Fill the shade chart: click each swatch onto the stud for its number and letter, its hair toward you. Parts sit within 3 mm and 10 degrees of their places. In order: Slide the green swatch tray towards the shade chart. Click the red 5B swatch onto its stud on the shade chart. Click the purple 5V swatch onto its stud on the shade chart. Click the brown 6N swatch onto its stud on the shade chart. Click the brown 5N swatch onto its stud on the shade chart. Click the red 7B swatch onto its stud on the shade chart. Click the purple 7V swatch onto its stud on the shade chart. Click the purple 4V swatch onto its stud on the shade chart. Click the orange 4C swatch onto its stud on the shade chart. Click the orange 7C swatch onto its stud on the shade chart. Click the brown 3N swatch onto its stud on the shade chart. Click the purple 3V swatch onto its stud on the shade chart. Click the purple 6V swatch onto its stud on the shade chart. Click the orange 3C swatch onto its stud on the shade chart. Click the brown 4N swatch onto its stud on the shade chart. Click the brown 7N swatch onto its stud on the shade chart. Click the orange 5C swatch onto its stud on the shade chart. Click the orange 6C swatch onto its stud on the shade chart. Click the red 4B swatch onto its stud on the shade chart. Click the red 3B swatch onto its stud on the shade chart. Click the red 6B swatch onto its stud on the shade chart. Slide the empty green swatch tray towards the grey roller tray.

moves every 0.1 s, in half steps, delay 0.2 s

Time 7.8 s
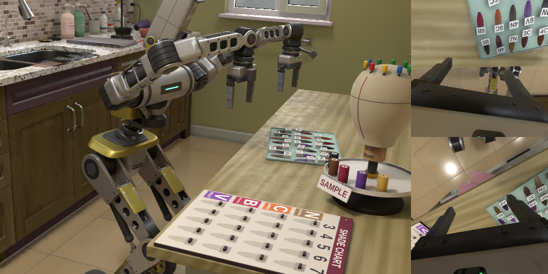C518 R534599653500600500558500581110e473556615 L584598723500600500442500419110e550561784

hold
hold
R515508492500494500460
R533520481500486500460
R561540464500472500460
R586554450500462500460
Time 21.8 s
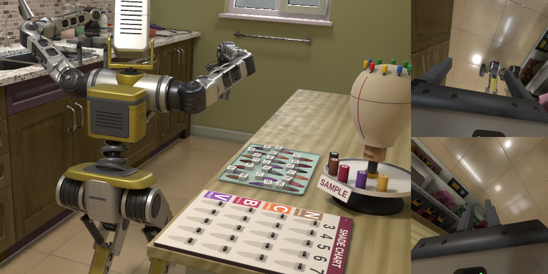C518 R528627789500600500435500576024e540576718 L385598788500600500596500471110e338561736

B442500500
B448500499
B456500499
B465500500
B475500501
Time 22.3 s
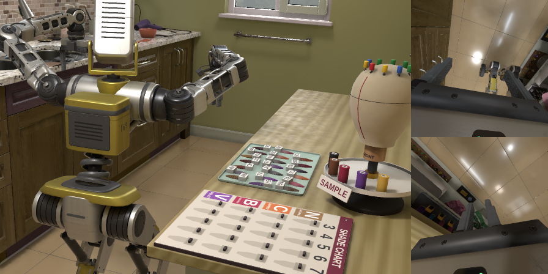C518 R518627757500600500435500576024e530576687 L375598756500600500596500471110e328561705

B485500500
B495500499
B500500493
B501500484
B500500473
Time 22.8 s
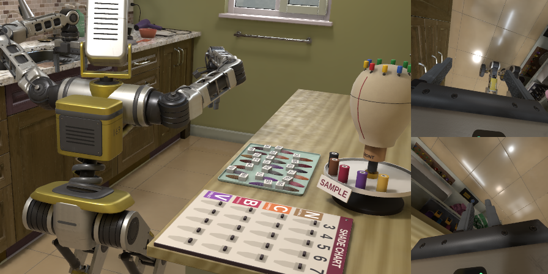C518 R515627746500600500435500576024e527576675 L372598745500600500596500471110e325561693

R502498499 B500500463
R502500499 L502500501 B499500453
B499500445
R501500498 B500500438
R501500498 L502500501 B500500432
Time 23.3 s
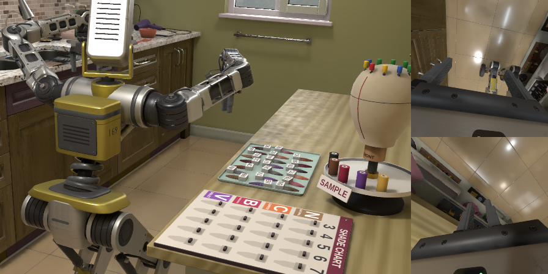C518 R531627733500600500445500584024e532576663 L389598751500600500591500459110e333561704

B500500427
B500500423
B500500420
B500500419
R501500498 B500500420
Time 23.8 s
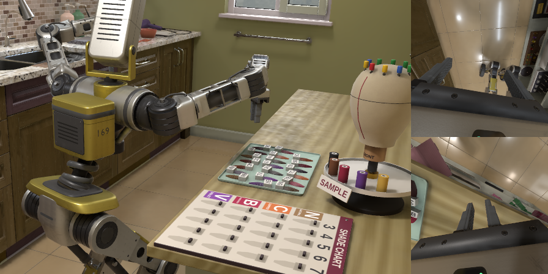C518 R556627701500600500470500595024e539576634 L424598756500600500577500436110e358561725

B500500422
R500500500 B500500424
B500500428
B500500434
B500500441
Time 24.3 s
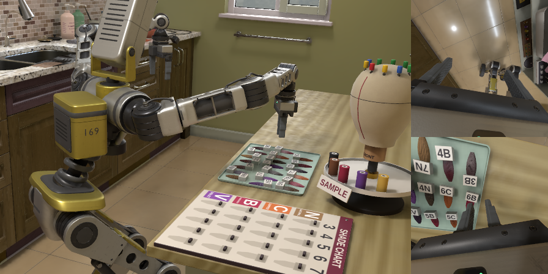C518 R573627659500600500499500600024e537576600 L463598751500600500555500416110e391561741

R499500502 B500500449
B500500458
B500500467
R499500502 L498500501 B500500477
B500500487
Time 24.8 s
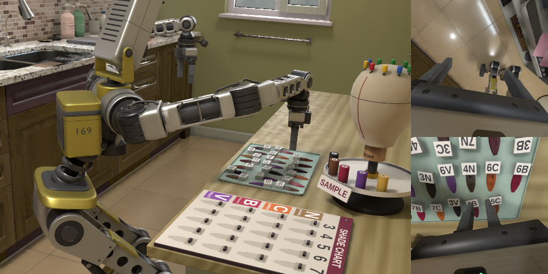C518 R577627629500600500518500598024e530576577 L487598741500600500537500407110e416561745

R499500504 L498500501
hold
hold
hold
hold
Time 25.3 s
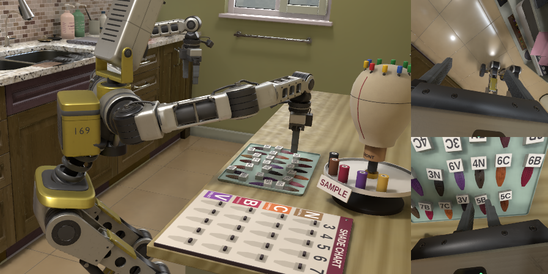C518 R577627625500600500522500598024e527576572 L491598739500600500534500406110e421561746

R509512505500498500513
R518526510
R524532511500496500500
R522528509
R513516506
hold
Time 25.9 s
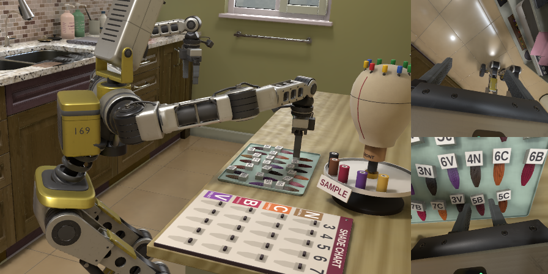C518 R580631626500600500520500598037e528579576 L491598739500600500534500406110e421561746

hold
R491502495
R482506490
R484508491
R491508495
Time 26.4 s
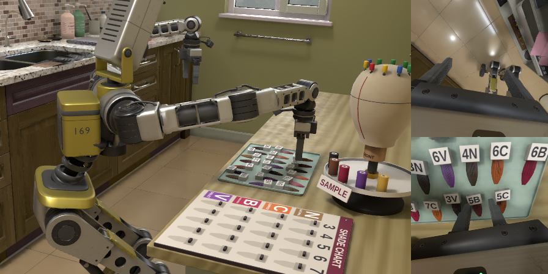C518 R581634627500600500519500598037e528581577 L491598739500600500534500406110e421561746

R498512499
R500518500
R500514500
hold
hold
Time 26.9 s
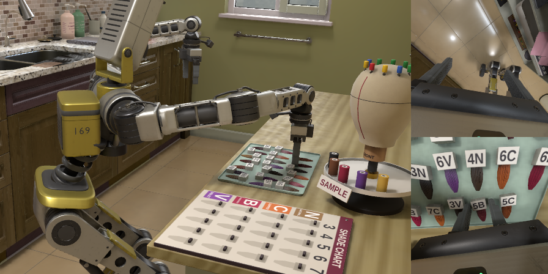C518 R579637626500600500519500598037e529581574 L491598739500600500534500406110e421561746

R500500500500500500463
hold
hold
hold
R500496500
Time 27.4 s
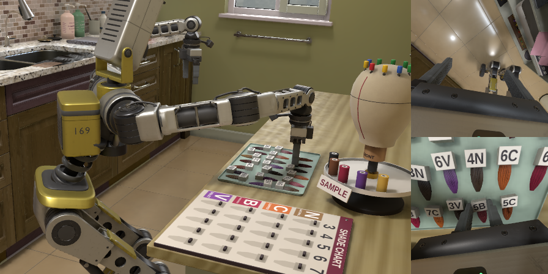C518 R579637626500600500519500598029e529582574 L491598739500600500534500406110e421561746

R500482500
R498466499500502500500
R494460492500510500500
R486464477500520500500
R474468453500540500500
R462472432500558500500
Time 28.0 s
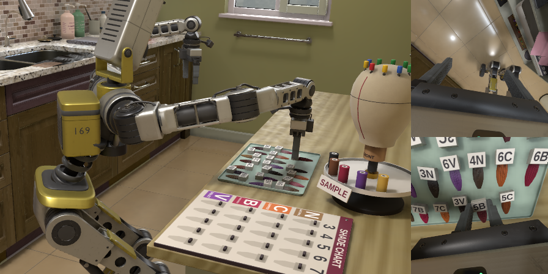C518 R578631624500600500524500597029e528579573 L491598739500600500534500406110e421561746

R450480414500574500500
R445488403499584502500e461484392
R443494398499588502500e452490394
R445498398499588502500
R448500395499588502500
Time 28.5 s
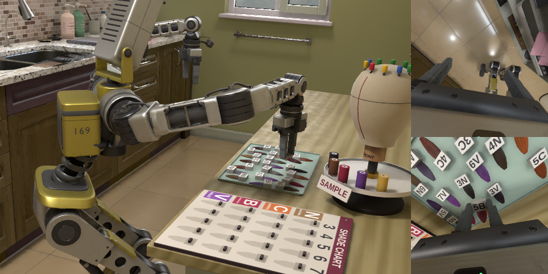C518 R566625603501600500577499564029e522574550 L491598739500600500534500406110e421561746

R453500392500590500500
R455502393500590500500
R455502393499588502500
R455500393499588502500
R455500393499590502500
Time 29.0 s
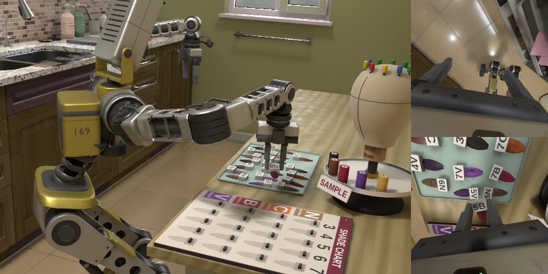C518 R553625575501600500599499488029e506579524 L491598739500600500534500406110e421561746

R455500393500590500500
R457500393500586500500
R461500405499576502500
R468500419498566501500
R471502429498560501500
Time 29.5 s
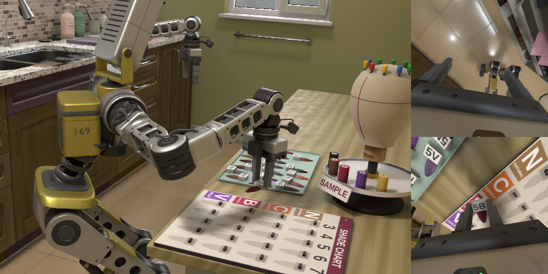C518 R541625547501600501560500420029e487594508 L491598739500600500534500406110e421561746

R473502436499554502500e456522485
R474502438500550500500e454506486
R474502440498548499500e455500489
R474502438500550500500e457504491
R472504431500556500500e452504492
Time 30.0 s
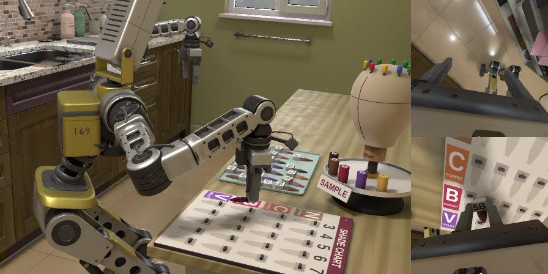C518 R533626528501600500511500401029e474601504 L491598739500600500534500406110e421561746

R470504431500556500500e456498493
R478504448499542502500e464496496
R488502471499524502500e478494498
R495500488
hold
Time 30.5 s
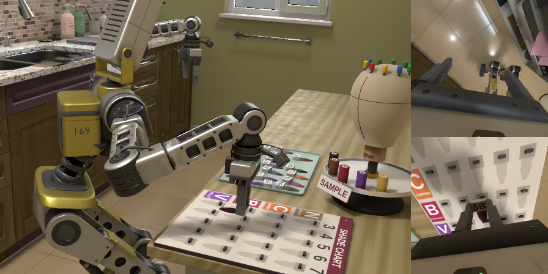C518 R527626513500600500468500405029e463602502 L491598739500600500534500406110e421561746

hold
hold
hold
R499516502e486496498
R495532503e478488498
R496536501500502500500e478486498
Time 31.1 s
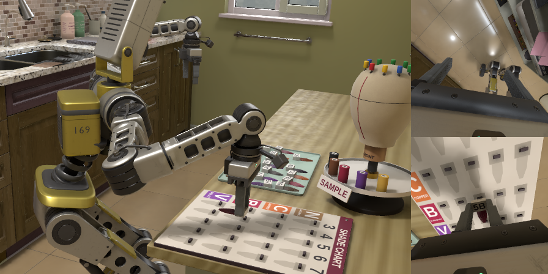C518 R527627512500600500466500406029e462601502 L491598739500600500534500406110e421561746

R498532499e482484499
R500528500
R500528500
R500536500
R500538500
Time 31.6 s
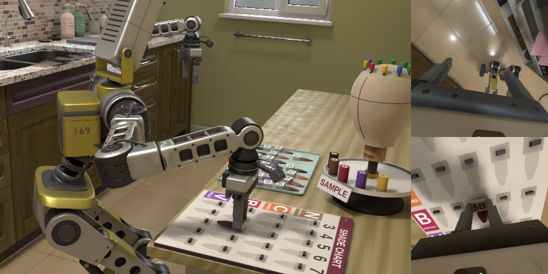C518 R526635512500600500465500406029e457598501 L490598739500600500534500406110e421561746

R500524500
R499504502
R499498502
R499494502
hold
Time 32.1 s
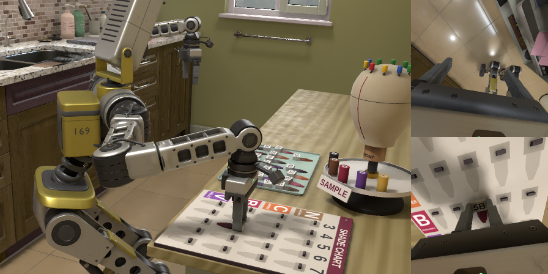C518 R526636512501600500465500406029e456597501 L491598739500600500534500406110e421562746

hold
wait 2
R501494502500498500510
hold
hold
R499500498501500502500
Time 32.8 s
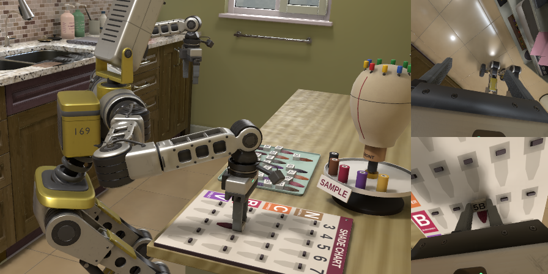C518 R526636512501600500465500406038e456597501 L491598739500600500534500406110e421561746

R499492498e502492499
R500478500e504486501 Le500496500
R502472507
R506476516
R514482536500498500500
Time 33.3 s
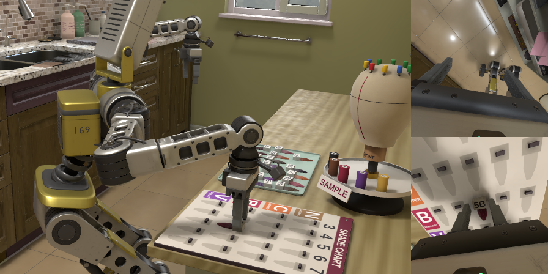C518 R526633512500600500466500406039e457596501 L491598739500600500534500406110e421561746

R522486559500496500500
R531488580500496500500
R538492597500494500500
R542496604500494500500
R542498606500494500500
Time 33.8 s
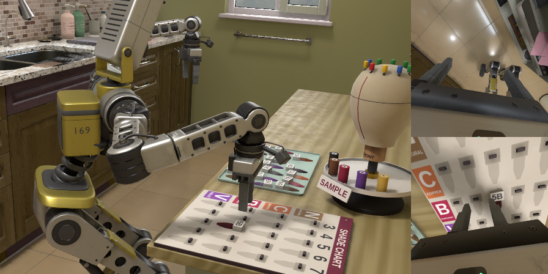C518 R531628524501600500468500405039e465595502 L491598739500600500534500406110e421561746

R540500606500494500500
R540504606500494500500
R542512606502494501500
R542518604502494501500
R538520599500494500500
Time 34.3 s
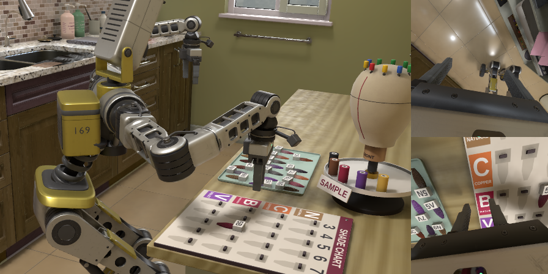C518 R540627550500600499473500404039e489595509 L491598739500600500534500406110e421561746

R534520589501494498500e564502550 Le500502500
R528518569
R518512545
R510508524500498500500
R503504509
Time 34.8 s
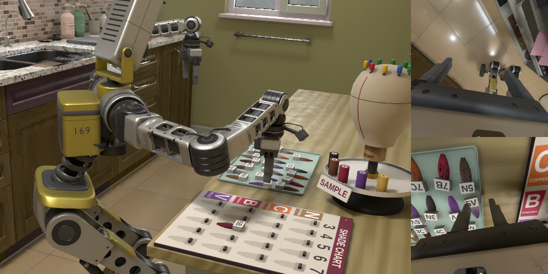C518 R551632578500600500478500403039e508596523 L491598739500600500534500406110e421561746

hold
hold
R499504498
R499512498502500501500
R498518499
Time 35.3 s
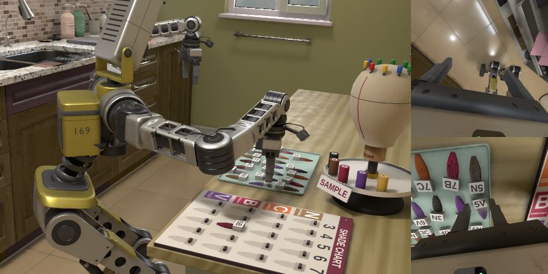C518 R552633581500600500479500402039e510597525 L491598739500600500534500406110e421561746

R498520499
hold
hold
R500500500
hold
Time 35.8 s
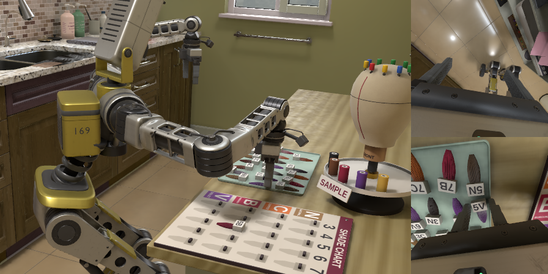C518 R552637580500600500479500402039e509598524 L491598739500600500534500406110e421561746

R500500500500500500461
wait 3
R500498500
R500482500
R499466498
R492460491
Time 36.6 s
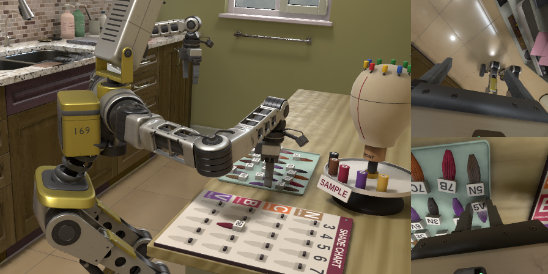C518 R552637580500600500479500402029e509598524 L491598739500600500534500406110e421561746

R485462479500502500500
R469466457500504500500
R454472436500504500500
R441480418500504500500
R433486409499506502500
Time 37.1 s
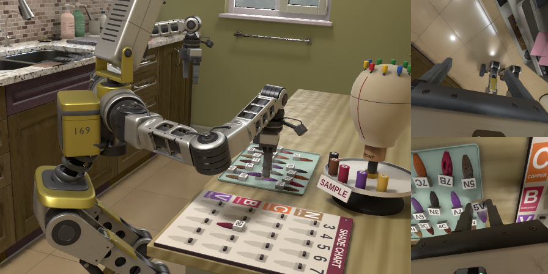C518 R548628576500600500477501403029e506595521 L491598739500600500534500406110e421561746

R430494406499506502500
R430500406499506502500
R432502405499506502500
R432502405500506500500
R430504406500508500500e372488483
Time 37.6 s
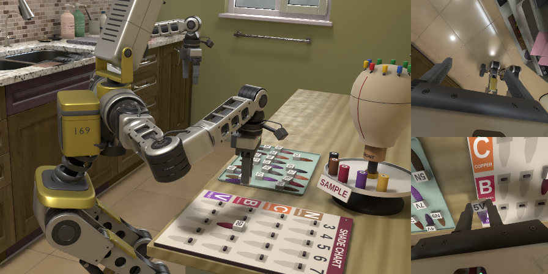C518 R533624554501600501473501404029e481595505 L491598739500600500534500406110e421561746

R431506409e370464497
R438504415499506502500e380444510
R447502426498506501500e401444519
R463502447498504499500e432464517
R478504468e464488510
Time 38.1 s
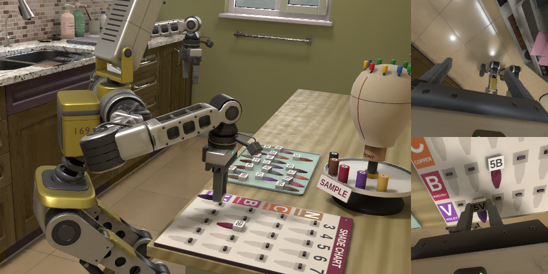C518 R513626527500600501467501406029e447588502 L491598739500600500534500406110e421561746

R490502485
R497500495
hold
hold
hold
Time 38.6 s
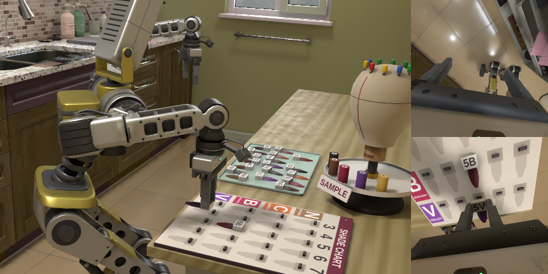C518 R507626519500600500465500406029e437583505 L491598739500600500534500406110e421561746

R499516502
R501532502
R502536501
R500532500
R498528499
R500528500
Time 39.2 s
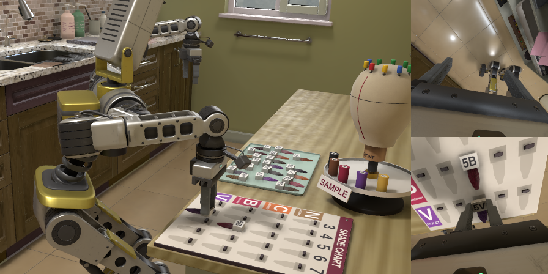C518 R507631519500600500465500406029e437583505 L491598739500600500534500406110e421561746

R500530500
R500532500
R500520500
R500504500
R500496500e502506499
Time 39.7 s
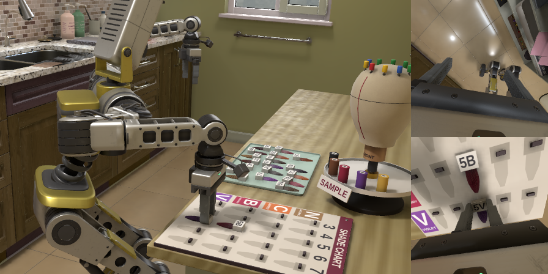C518 R507636519501600500465500406029e436583505 L490598739500600500534500406110e421561746

R500494500
R500492500
hold
hold
R500492500499500502510
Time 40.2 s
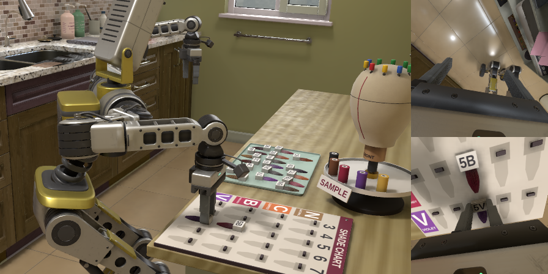C518 R507636519501600500465500406029e436584505 L491598739500600500534500406110e421561745

R500492500499500502508
hold
hold
R499500502
R499486502
